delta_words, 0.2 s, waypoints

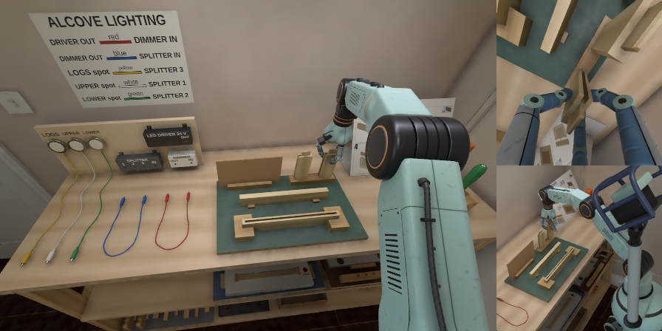R 303 526 593, 0 100 0, -11 0 99, 23, tips 0 -20 146, 15 11 145, -15 11 145. Base. Camera 664, 0 69 72, 100 0 0

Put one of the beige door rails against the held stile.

R right 0 close 17t500509497i496493497m504493497 B500500500
